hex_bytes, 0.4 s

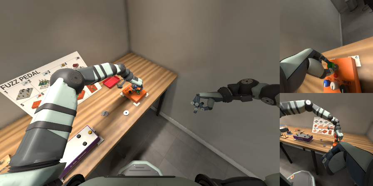R 240 413 225, -50 67 -55, -74 0 67, 0, tips 18 37 67, 15 37 104, 5 36 62, -8 34 56. L -15 557 464, 1 100 3, -100 1 0, 9, tips 13 -24 104, 13 -55 105, 5 -37 53, -9 -36 47. Base. Head 0 52. Camera 645, 0 79 62, 100 0 0

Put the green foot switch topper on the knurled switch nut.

800800800800800800FFF8008008008008008008008008008008008007F67F08237F36B981AFFF800800800800800800800800800800800800800800800800800
